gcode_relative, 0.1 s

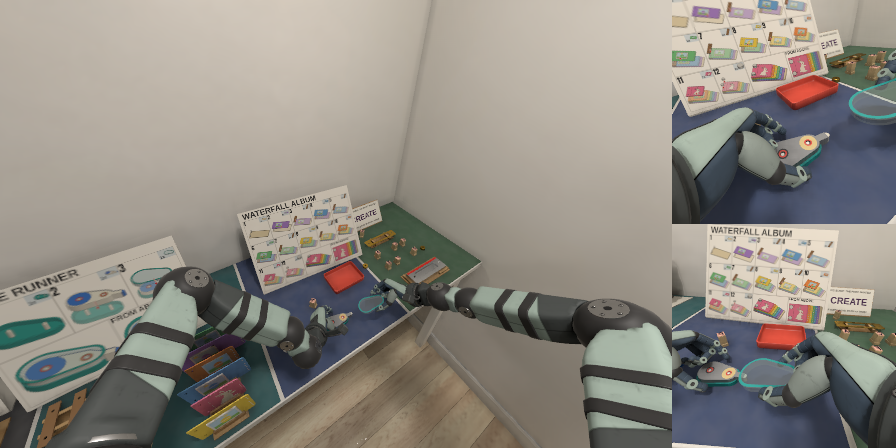R 544 -98 79, -20 68 -71, 96 28 0, 25, tips 13 10 105, 12 57 105, 5 37 53, -8 36 47. L 503 24 22, 32 -56 -77, -87 -49 -1, 38, tips 13 -5 104, 13 -74 105, 5 -37 62, -8 -34 55. Base. Camera 141 3 706, 78 4 -63, 5 -100 0

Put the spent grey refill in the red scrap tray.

T1 G91 G1 X0.0 Y0.0 Z0.0 A0.0 B0.0 C0.0 S10.2
T2 G91 G1 X0.5 Y0.5 Z-0.8 A0.0 B0.0 C0.0 S38.0
